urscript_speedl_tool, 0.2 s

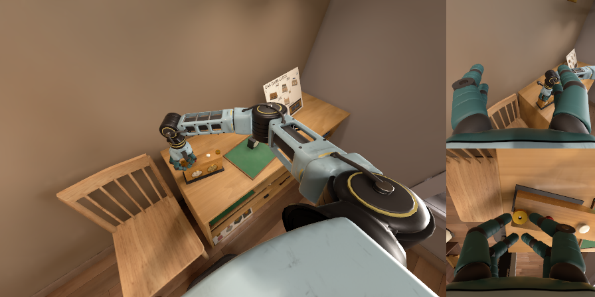R -166 540 383, 1 100 0, 80 -1 60, 26, tips 19 -21 131, 19 21 132, -19 9 128, -19 -11 128. L -375 112 132, 7 14 99, 100 1 -7, 112, tips 19 66 131, 19 -66 131, -19 -66 131, -19 66 131. Base. Head -33 48. Camera 673, 0 75 66, 100 0 0

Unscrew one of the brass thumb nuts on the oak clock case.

speedl(in_tool([0.006, -0.038, -0.001, 0.00, -0.01, 2.11]), a=5) # right
rq_move(181) # right
set_thumb([0.000, -0.002, 0.000]) # right
set_index([0.000, -0.005, 0.000]) # right
set_middle([0.000, 0.034, 0.010]) # right
set_ring([0.000, -0.025, 0.009]) # right
speedl(in_tool([0.000, 0.000, 0.000, 0.00, 0.00, 0.00]), a=5) # left
rq_move(0) # left
set_thumb([0.000, 0.000, 0.000]) # left
set_index([0.000, 0.000, 0.000]) # left
set_middle([0.000, 0.000, 0.000]) # left
set_ring([0.000, 0.000, 0.000]) # left
set_base([0.000, 0.000, 0.00])
set_head([0.00, 0.00])
